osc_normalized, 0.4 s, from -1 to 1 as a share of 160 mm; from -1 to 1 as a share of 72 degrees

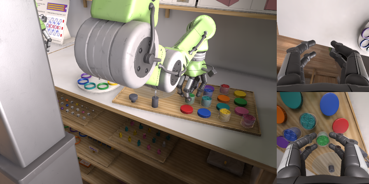R 458 -206 844, 0 0 -100, -92 40 0, 32, tips 18 -24 146, 18 24 147, -18 25 146, -18 -25 146. L 328 495 935, 0 0 -100, 23 -97 0, 40, tips 18 28 147, 18 -28 147, -18 -28 146, -18 28 147. Base. Camera -256 -385 1277, 74 43 -52, 51 -86 1

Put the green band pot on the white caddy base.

[0.001, 0.000, -0.028, 0.000, 0.000, 0.000, 0.93, -0.002, 0.061, -0.018, 0.000, -0.083, -0.030, 0.000, -0.083, -0.030, 0.000, 0.083, -0.030, 0.000, 0.000, 0.000, 0.000, 0.000, 0.000, 0.36, 0.000, 0.000, 0.000, 0.000, 0.000, 0.000, 0.000, 0.000, 0.000, 0.000, 0.000, 0.000, 0.000, 0.000, 0.000]
